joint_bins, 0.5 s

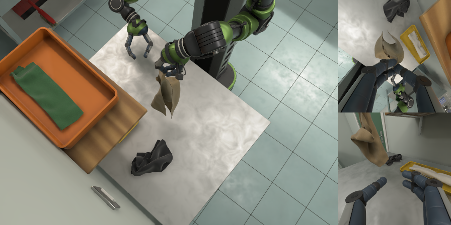R joints 20 -21 87 72 -100 -18, 363 -83 988, 67 69 -26, 72 -69 0, 33, tips 0 -26 145, 12 24 146, -12 24 146. L joints -2 -11 143 33 -87 149, 416 123 1210, 18 -17 -97, 68 -69 25, 0, tips 0 6 145, 12 -4 147, -12 -3 147. Torso joints 842. Base. Camera 729 413 2141, -21 -19 -96, -66 75 0

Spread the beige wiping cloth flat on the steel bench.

128 128 128 128 128 128 65 128 128 128 128 128 128 128 128 128 127 128 129 126 128 129 0 128 128 128 128 128 128 128 128 128 128 128 128 128
